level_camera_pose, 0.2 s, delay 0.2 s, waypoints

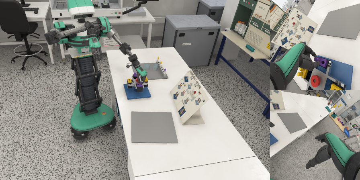R -238 791 1423, 0 100 0, 46 0 -89, 96, tips 15 -12 123, 21 106 124, 4 106 125, -13 107 122, -28 104 102. L 107 1082 1512, 0 100 0, -84 0 54, 6, tips 15 -32 125, 16 -61 126, 7 -45 62, -10 -42 56, -22 -42 51. Base. Camera 1245, 3 61 79, 100 -5 0
R440698606500600500546500411096t500500500i500500500m500500500r500500500l500500500 L527770628500600500416500554006t500500500i500500500m500500500r500500500l500500500 B500500500

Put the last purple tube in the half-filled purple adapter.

L532763634501600500415501553021t500512499i499487499m500501504r500501504l501503503 B500501500
